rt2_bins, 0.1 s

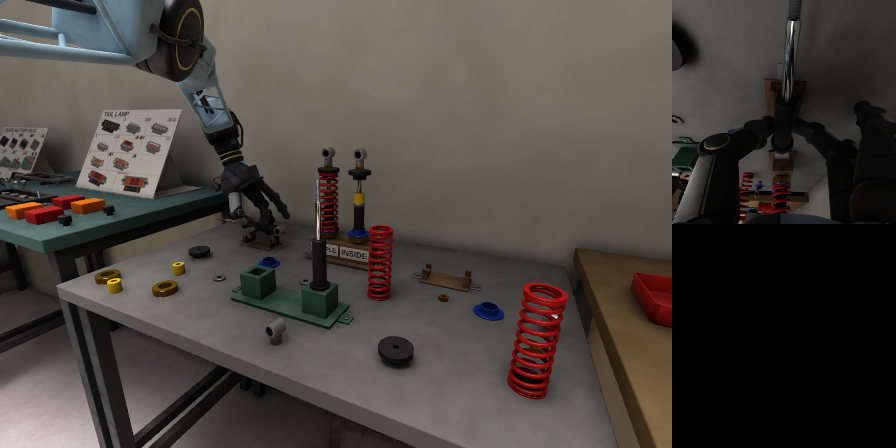R 903 295 58, -2 -36 -93, 100 -8 1, 17, tips 0 -22 175, 30 99 175, 0 19 177, -30 97 175. Camera 141 -244 343, 89 35 -30, 37 -93 0

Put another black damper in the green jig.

0 125 126 133 132 128 137 252 128 128 128 128 126 129 128 128 128 128 128 128
